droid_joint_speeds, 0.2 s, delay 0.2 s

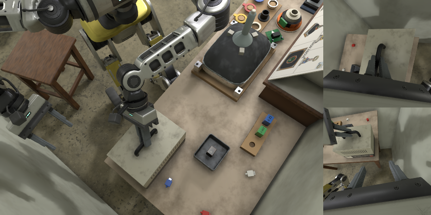R joints 64 118 -59 128 -65 49 -18, 344 -389 943, 58 28 -76, 44 -90 1, 66. L joints 97 -12 -96 76 -118 71 17, 481 -194 888, 57 -24 -79, -82 -26 -51, 12. Torso joints 287. Base. Camera 681 -221 1620, -33 16 -93, 55 83 -5

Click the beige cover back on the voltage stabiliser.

[0.01, 0.03, 0.00, 0.02, 0.01, 0.00, 0.00, 0.40, 0.11, 0.02, 0.10, 0.04, 0.08, 0.09, -0.04, 1.00, 0.000, 0.000, 0.000, 0.00]
